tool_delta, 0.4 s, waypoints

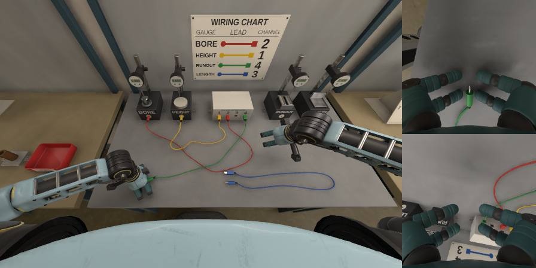R 301 506 305, 7 91 41, -98 14 -15, 29, tips 19 -23 109, 19 22 109, -19 23 109, -19 -23 109. L -238 626 151, 0 100 -1, -47 1 88, 19, tips 19 18 108, 19 -18 108, -19 -17 108, -19 17 108. Base. Head 0 57. Camera 618, 0 84 54, 100 0 0

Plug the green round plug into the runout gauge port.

R501500500500500500501t500500500m500500500r500500500 L500500503500500500488t500495497i500508496m500507496r500493496 B500500500 E499500
